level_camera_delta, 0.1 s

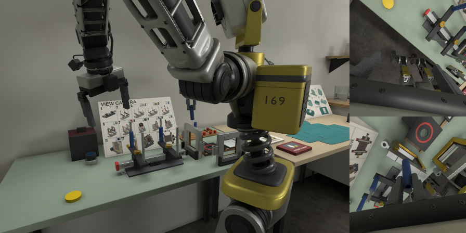R 83 208 1005, 3 98 -18, 97 -7 -25, 19. L -186 129 559, 3 97 26, 59 -23 77, 110. Base. Camera 450, 0 24 97, 100 1 0

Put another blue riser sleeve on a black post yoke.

R480483442494466500481 L500500500 B500500500
